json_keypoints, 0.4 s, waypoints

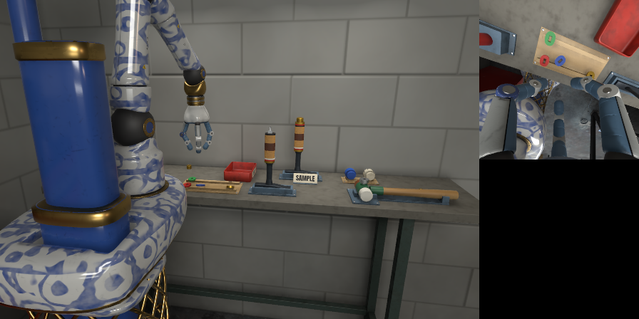R 356 -79 161, 1 0 -100, -16 -99 0, 43, tips 0 -29 146, 26 15 146, -26 14 146. Base. Camera -684 -406 431, 95 16 -28, 17 -99 -1
{"arm": {"points": [355.7, -78.5, 280.9, 361.5, -47.9, 160.8, 351.2, -109.9, 161.0], "thumb": [0.0, -29.4, 146.4], "index": [25.5, 14.7, 146.4], "middle": [-25.7, 14.4, 146.4]}, "base": [0.0, 0.0, 0.000]}

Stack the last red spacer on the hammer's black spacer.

{"arm": {"points": [353.3, -40.0, 227.7, 368.3, -12.1, 107.8, 340.7, -68.2, 107.6], "thumb": [0.0, -29.6, 146.4], "index": [25.3, 14.4, 146.8], "middle": [-25.2, 13.7, 146.3]}, "base": [-0.1, 0.0, 0.000]}
